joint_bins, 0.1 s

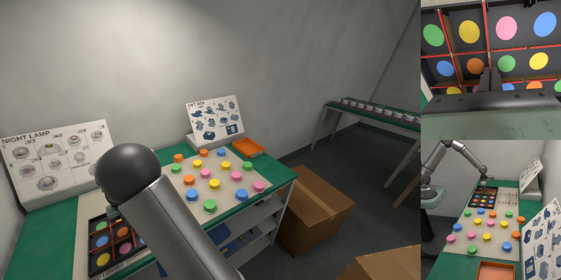R joints -26 35 -11 102 8 40 12, 547 164 53, 6 0 -100, 0 -100 0, 2. Torso joints 473. Base. Camera 9 103 708, 73 -45 -52, -52 -85 0

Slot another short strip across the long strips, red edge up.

130 131 130 125 129 132 126 1 128 128 128 128
